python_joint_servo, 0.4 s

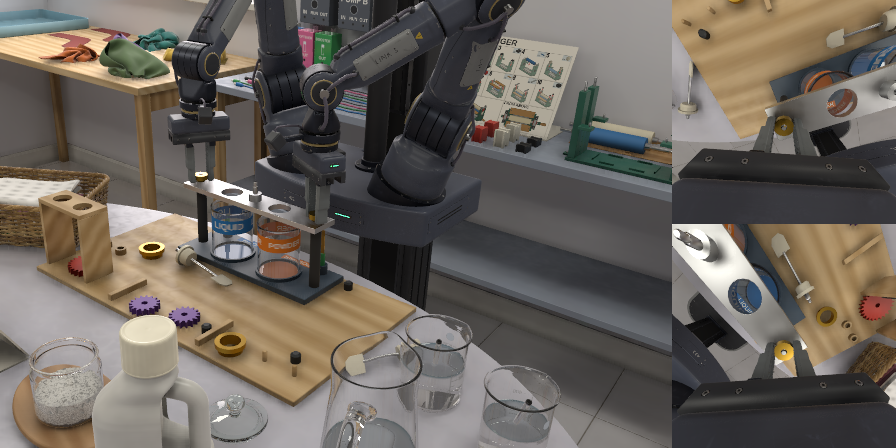R joints -56 30 -51 117 4 47 126, 380 -146 899, -1 0 -100, 86 -50 -1, 25. L joints 13 25 36 117 -40 58 -158, 381 143 900, 0 0 -100, -43 -90 0, 25. Torso joints 462. Base. Camera 1292 821 1385, -75 -52 -41, -59 81 5
right.servo_j([-0.981, 0.519, -0.887, 2.036, 0.072, 0.820, 2.198])
right.gripper.move(0.025)
left.servo_j([0.235, 0.437, 0.629, 2.035, -0.705, 1.008, -2.755])
left.gripper.move(0.025)
torso.move(0.462)
base.move(0.000, 0.000, 0.000)

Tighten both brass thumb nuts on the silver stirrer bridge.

right.servo_j([-0.979, 0.520, -0.887, 2.033, 0.072, 0.825, 2.197])
right.gripper.move(0.036)
left.servo_j([0.234, 0.437, 0.627, 2.037, -0.704, 1.007, -2.752])
left.gripper.move(0.036)
